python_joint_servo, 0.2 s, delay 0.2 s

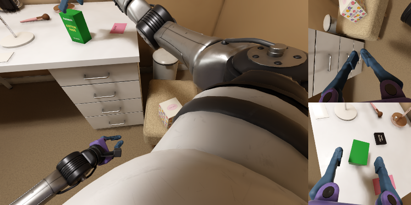R joints 77 27 -26 47 -132 76 -15, 775 -381 902, 67 18 -72, 26 -97 0, 86. L joints 54 14 -102 96 -143 29 -24, 346 -143 540, 12 -74 -66, -79 34 -51, 7. Torso joints 27. Camera 86 -59 1108, 37 -48 -79, -79 -61 0
right.servo_j([1.343, 0.469, -0.452, 0.828, -2.309, 1.319, -0.260])
right.gripper.move(0.086)
left.servo_j([0.936, 0.239, -1.772, 1.672, -2.497, 0.507, -0.424])
left.gripper.move(0.007)
torso.move(0.027)

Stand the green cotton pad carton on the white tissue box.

right.servo_j([1.307, 0.438, -0.461, 0.745, -2.302, 1.200, -0.306])
left.gripper.move(0.009)
